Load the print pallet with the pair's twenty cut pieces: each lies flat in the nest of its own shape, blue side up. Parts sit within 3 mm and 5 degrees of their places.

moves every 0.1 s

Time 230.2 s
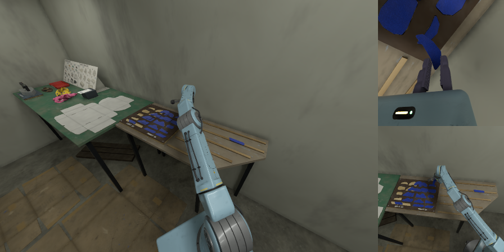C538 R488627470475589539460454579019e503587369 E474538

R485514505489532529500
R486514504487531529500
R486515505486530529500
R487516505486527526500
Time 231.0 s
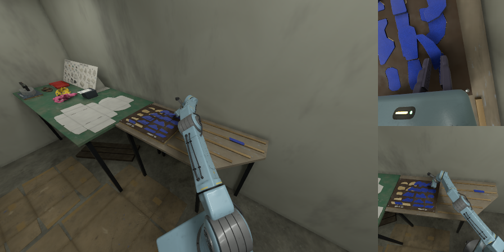C538 R477640474445573541555495583019e504594372 E474538

hold
hold
R499500500
R499501500
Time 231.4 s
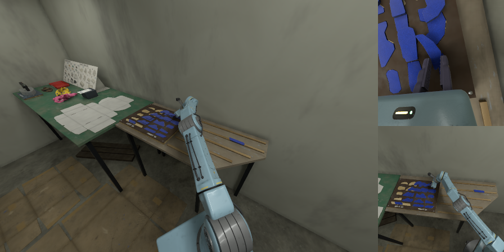C538 R477641474444572541557497582019e504595372 E474538

R500504500
R500508500
R500509500
R499507500
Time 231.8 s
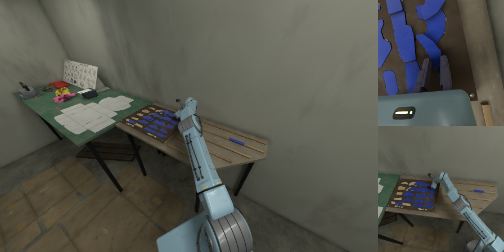C538 R477644474444572541556497583019e504596372 E474538

R499504500
R500503500
hold
R500500500499500500510
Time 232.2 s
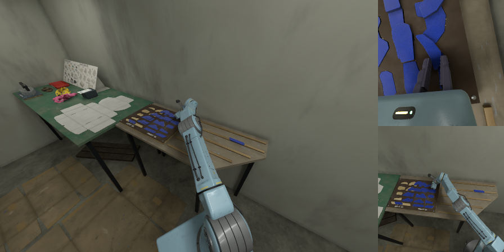C538 R476645474444572541556497583019e503596373 E474538

R500500500499500500505
hold
hold
hold
R500499500
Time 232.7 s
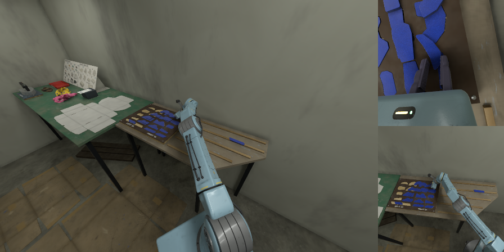C538 R476645474444573540556498583024e504597373 E474538

R501498501
hold
hold
hold
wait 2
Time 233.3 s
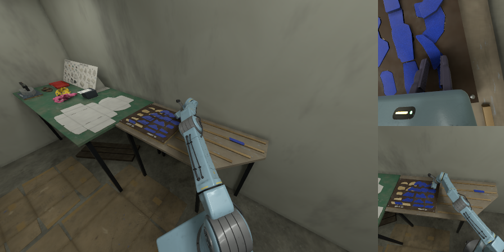C538 R477645474444573540556498583024e504597373 E474538

R500494500
R501488499501499499507
R508485494503495495500
R516486488506489491500
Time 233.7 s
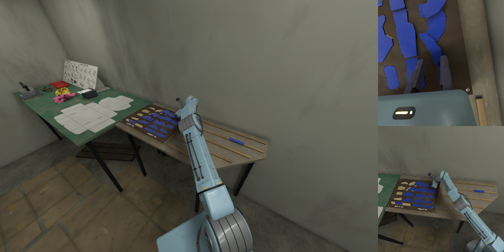C538 R478641473445574540554494584032e504593372 E474538

R527487482509482486500e498471490
R536490475511476482500
R542493471512471479500
R545496469512468478500
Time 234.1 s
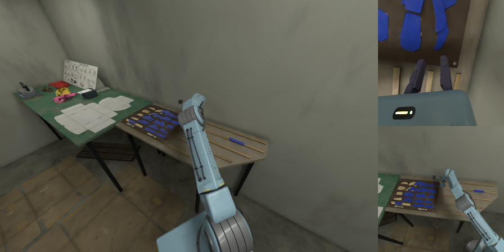C538 R495636461453582534512467594031e505579367 E474538

R547498467511466478500
R547499467510465479500
R547501467509464479500
R546502468508464480500
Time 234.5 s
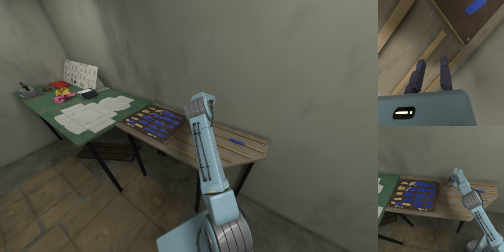C538 R515636447465590526453459578032e511566361 E474538

R546503467506462481500
R547503467505462482500
R547504468504462483500e519484490
R547504468503461484500e519485490
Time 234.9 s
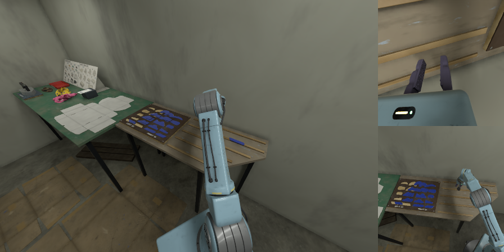C538 R535638433477596517410473535032e520557356 E474538

R547504468501461485500e521486490
R547503467500461486500e522487490
R546504467499460487500e521488490
R546504468498460488500
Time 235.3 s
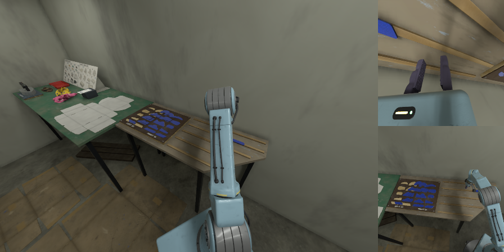C538 R556639419490599507403492477031e529551351 E474538

R547503468497460489500
R545503468496460490500
R541505471495463492500
R535506475494469494500
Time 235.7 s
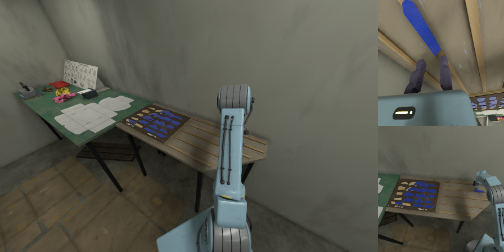C538 R572641408501600500427501432031e539547347 E474538

R527509481495477495500
R518510488497485497500
R509507494498492499500
hold
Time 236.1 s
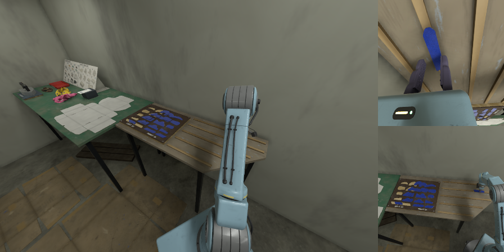C538 R581644402507600495446499416031e544547347 E474538

hold
R500500500
R500501500
R500506500
R500512500
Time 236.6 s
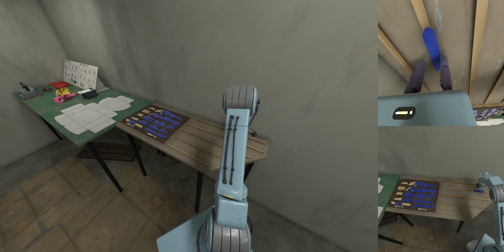C538 R581645402507600495446500416031e544548347 E474538

R500513500500500499500
R500510499
R499507499
R500505500
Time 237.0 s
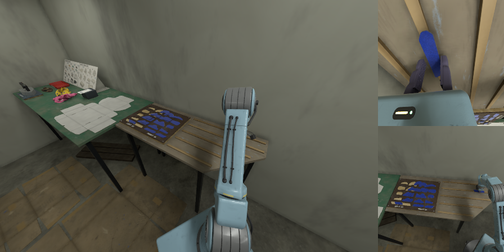C538 R581650402508600495446500416031e544550349 E474538

hold
hold
R500500500501500500490
hold
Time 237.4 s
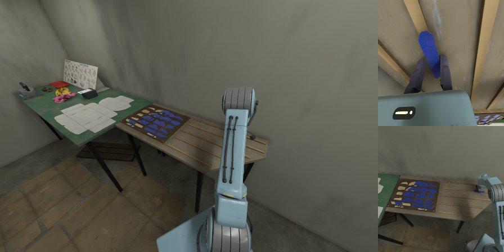C538 R581651402508600495446500416030e544550349 E474538

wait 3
R500500500500500500497
R500500500500500500497
R500500500500500500497
hold
R500499500
R500494500
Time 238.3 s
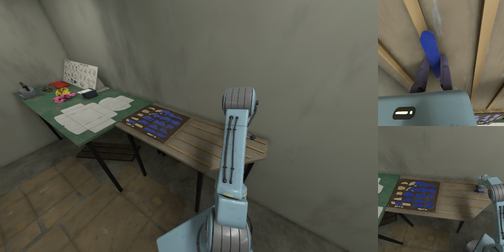C538 R581650402508600496446501416024e544550349 E474538

R498488500500501500500
R489480500500503500500
R478476499500506500500
R464482498500510500500e473488490
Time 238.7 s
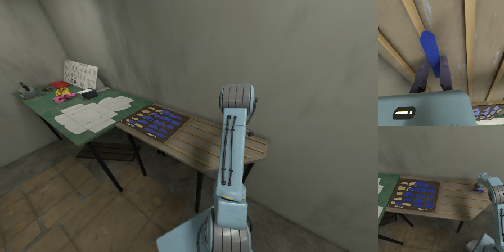C538 R574642401508600496441501420024e540546345 E474538

R453491497500514500500
R443497497500516500500
R441499496500517500500
R440500496500517500500
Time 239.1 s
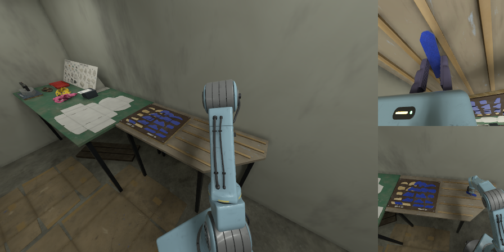C538 R553640400506600495425501434024e526542342 E474538

R439500496500517501500
R440500496500517501500
R439500496499518500500
R439500496499518500500e463503492
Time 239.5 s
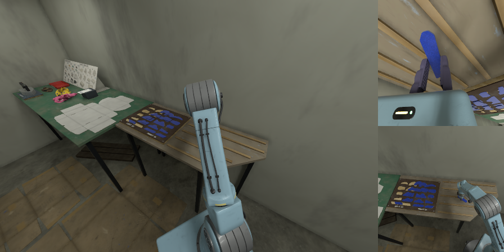C538 R523640398504600493409501459024e512541338 E474538

R440500496500517500500
R439500496500517500500
R439500497500518500500
R440500497499517500500
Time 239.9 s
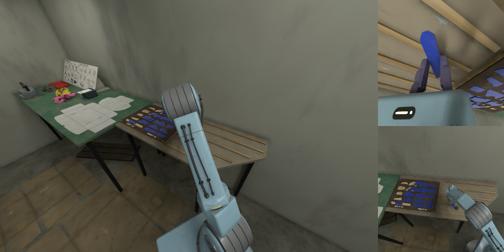C538 R497640396502600492401501484024e497543333 E474538

R441501496499517500500
R446505496500516499500
R454510497500513499500
R464514498499510500500
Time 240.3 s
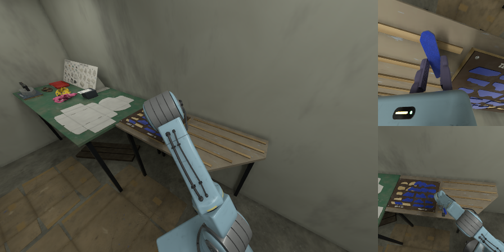C538 R475643394501600491400502506024e484548331 E474538

R476516498499507501500
R488510499
R497503500
hold
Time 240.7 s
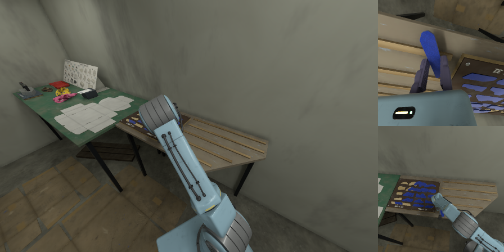C538 R470647394500600491401501511024e480551332 E474538

hold
R500504500
R500508501
R500510501
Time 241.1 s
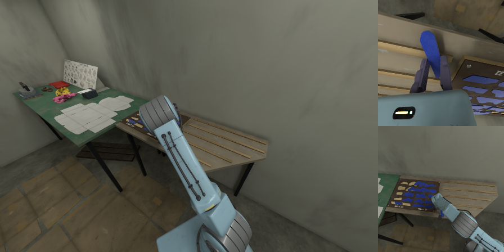C538 R470649394500600491401501510024e480552332 E474538

R500507500
R499504500500501500500
R499502500
hold
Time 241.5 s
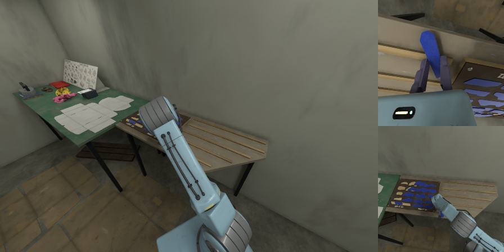C538 R470651394500600491401501511024e479553333 E474538

R500500500500500500505
hold
hold
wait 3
R499499500
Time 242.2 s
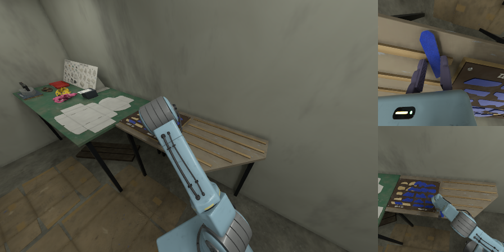C538 R470651394500600491401501511029e479553333 E474538

hold
hold
hold
R500494500
R499488501501499500503
